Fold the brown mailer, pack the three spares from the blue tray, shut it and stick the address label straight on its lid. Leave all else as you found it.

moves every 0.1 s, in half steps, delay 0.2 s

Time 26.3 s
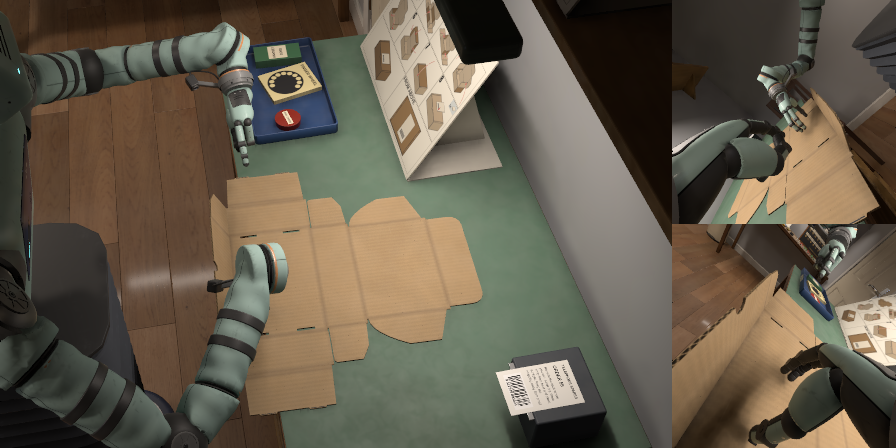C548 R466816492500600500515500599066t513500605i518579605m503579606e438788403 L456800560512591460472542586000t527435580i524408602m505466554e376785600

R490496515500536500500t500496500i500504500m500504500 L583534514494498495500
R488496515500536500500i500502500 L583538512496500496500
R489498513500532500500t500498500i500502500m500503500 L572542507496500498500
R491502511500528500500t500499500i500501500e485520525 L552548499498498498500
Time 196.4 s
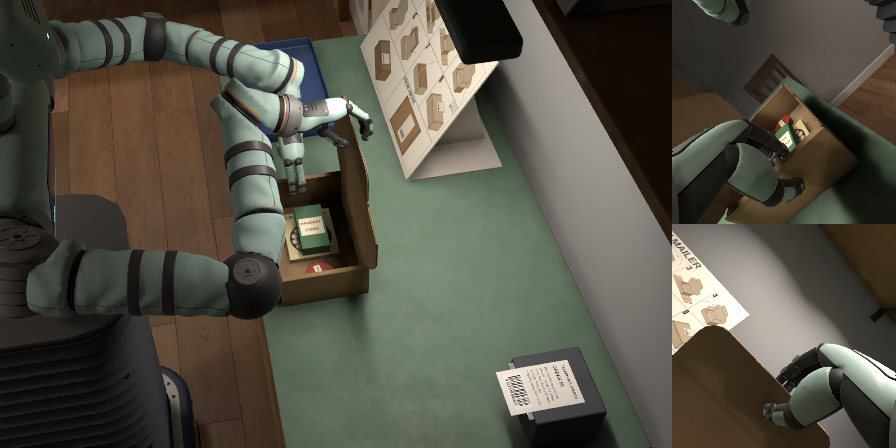C548 R502755520550586509585449516021t513522605i517556605m504556605e464745439 L476807545505598480475521595018t513475604i518445605m503444605e406774611

Rt500505500i500496500m500495500 Lt500497500i500505500m500505500
Rt500505500i500496500m500495500 Lt500496500i500506500m500505500
Rt500505500i500496500m500495500 Lt500496500i500505500m500505500
Rt500505500i500496500m500495500 Lt500496500i500506500m500505500
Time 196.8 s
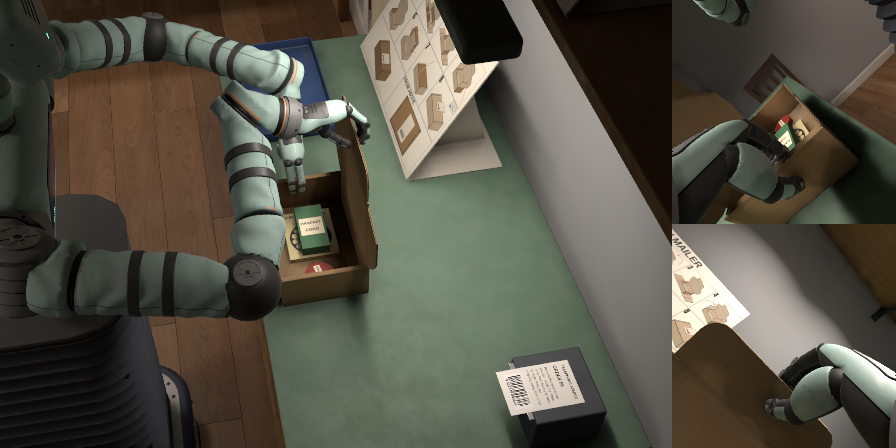C548 R502755520550586509585449516010t513528605i517551605m504550605e464746439 L476808545505598480475521595013t513474604i518448605m503449605e406774611

Rt500505500i500496500 Lt500501500i500505500m500500499
Rt500500499i500495500m500500499 L498498500t501490497i500506498m500503498
Rt500509497i500496498m500496498 Lt502481493i499511495m500506497
Rt501518493i499491496m500493497 Lt503475489i499515492m501509496
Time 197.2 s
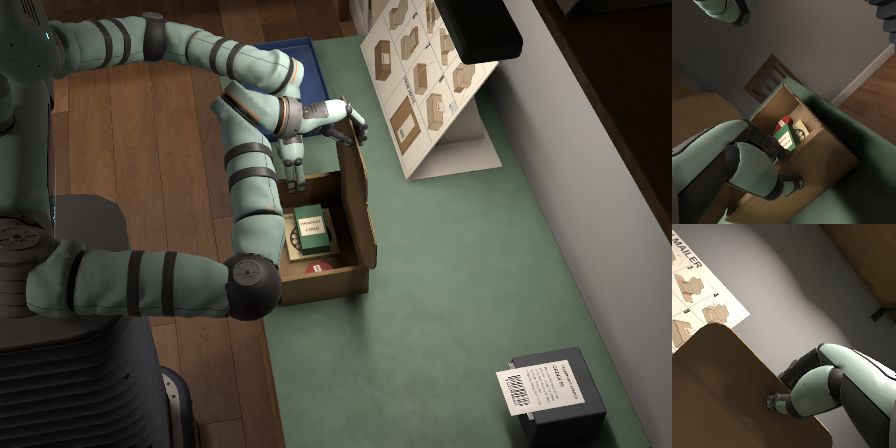C548 R502755520550586509585449516002t513532605i517547605m504546606e464746439 L476807545505598479475521595008t513473605i518453606m503452606e406774611

R494500497500500496500t503526488i499486493m500491496
R475504493504500484500 L498498498i497516493m501510496
R455512489507500471500m501490495 L496500498t501477490i493515493
R459518490508500465500i499486493
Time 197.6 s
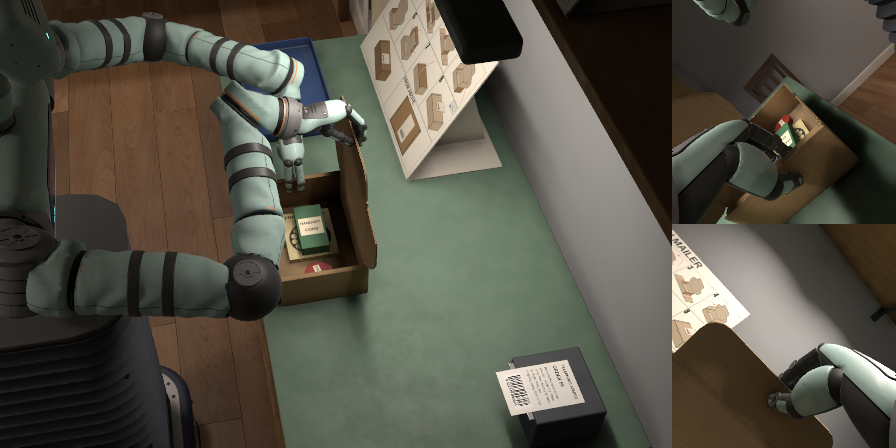C548 R502755520551586509584448516000t513534604i517546605m503545606e464746439 L476808545505598480475521594004t514470604i524455605m504452605e406774611

R475526493508500463500t502522490
R490532497508500463500e495524491
R498536500506500464500t501520491i494484493m501489494e496518496
R506542503506500464500t501520490i493486494m501489495e496522498
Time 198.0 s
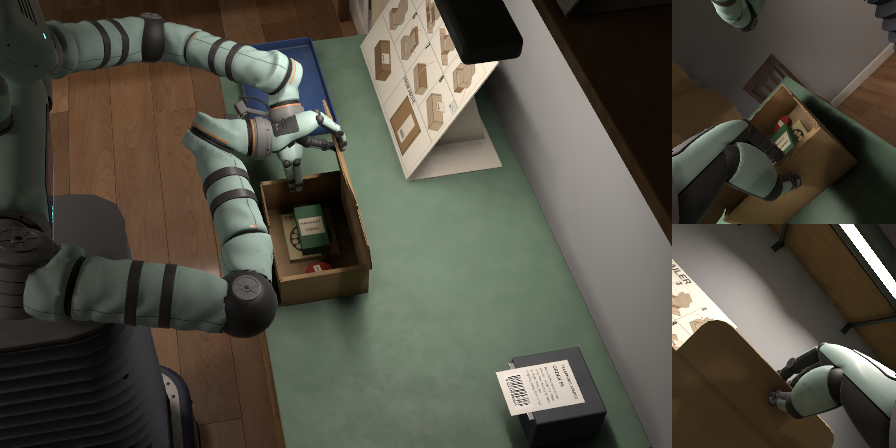C548 R494757518571569513568428513000t514536604i523546605m503546606e463754436 L475808545506598480475521595004t511470604i514454605m504453606e406774611

R510546503506500464500e496524502
R512544499505498466500i499481492m500486493
R510540501507498467500
R510538503508500465500
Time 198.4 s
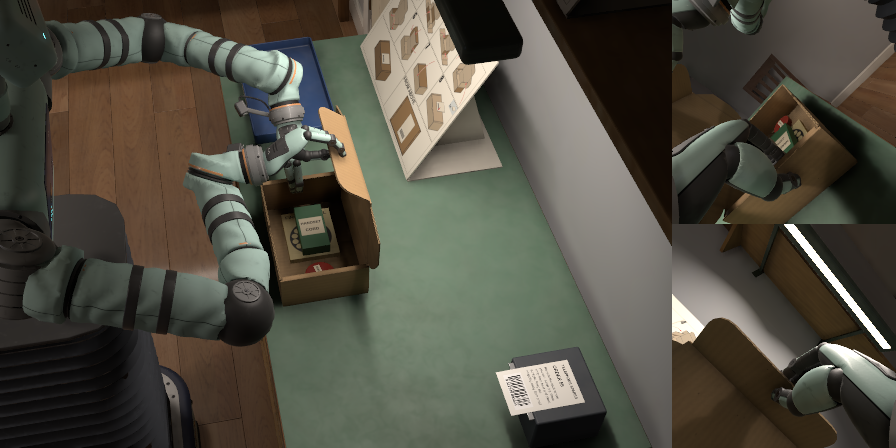C548 R495763518587546516545411508000t513540602i521549606m504550608e462758436 L475808545505598480475521595004t511470604i514454605m504452606e406774611

R510536503506500464500t502521489i494484493m502488495
R508534501506500464500e490526519
R508532501505500468500e490526521
R504522502504498480500e493518513
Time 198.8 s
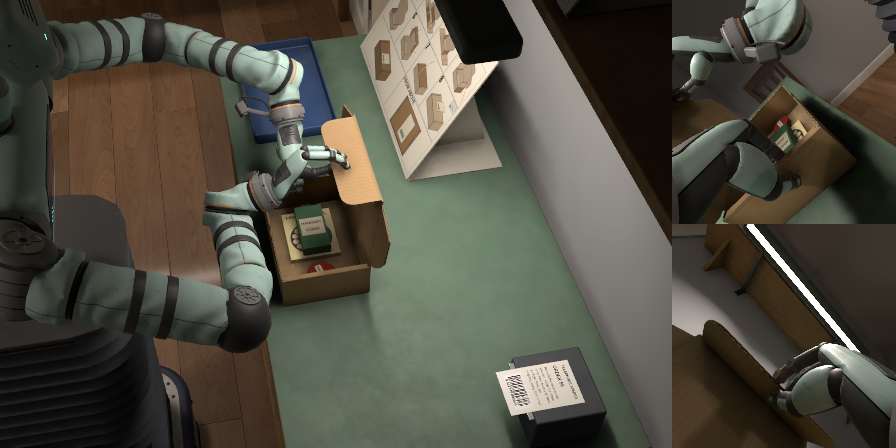C548 R497770519597519518519402503000t514536604i523547605m503548606e460764438 L475808545505598480475521595004t512470604i514454605m504453606e406774611

Lt505477490i502517492
hold
R500506502498500504500
Rt502522489i493483492m499489495 Lt503477490i498515493m499510495
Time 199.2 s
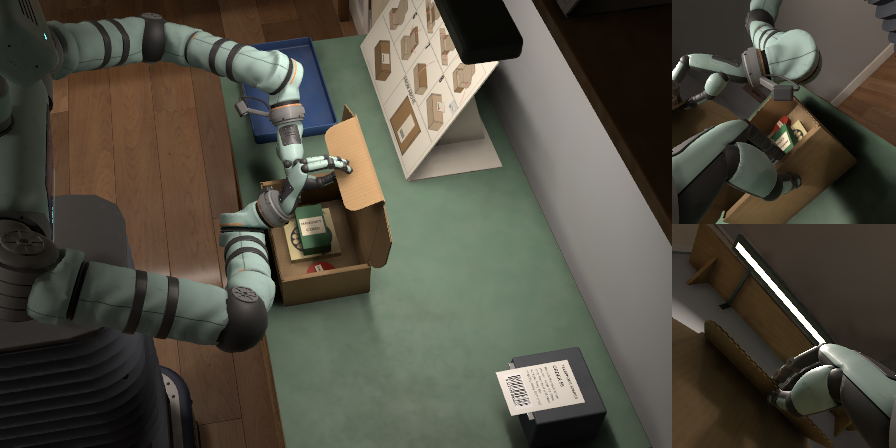C548 R498773519598501519502400500000t515536604i523547606m504548607e459768441 L475808545505598480475521595004t512470604i516454605m504453606e406774611

hold
R498504500497500506500t502517492i494486494m500491496 Li495513494m500509495
R490494497496500516500t501506498i499495499m501497499
R480484496495500528500t501499500i503500500m501500500 Lt503482493i493512495m501506497
